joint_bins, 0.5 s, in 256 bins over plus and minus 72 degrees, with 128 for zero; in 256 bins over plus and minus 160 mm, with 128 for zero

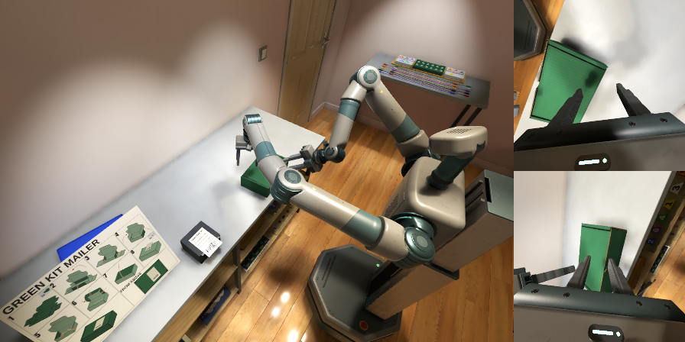R joints 127 12 -128 130 -128 69 39, 613 -43 981, 76 1 -65, -65 -1 -76, 43. L joints 102 10 -96 54 -81 88 -12, 787 65 988, 11 -3 -99, 82 56 7, 82. Torso joints 617. Base. Camera 339 799 1845, 32 -60 -73, -86 -51 4

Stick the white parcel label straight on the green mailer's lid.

128 128 128 128 128 128 128 79 129 131 130 132 128 134 85 144 128 128 128 128
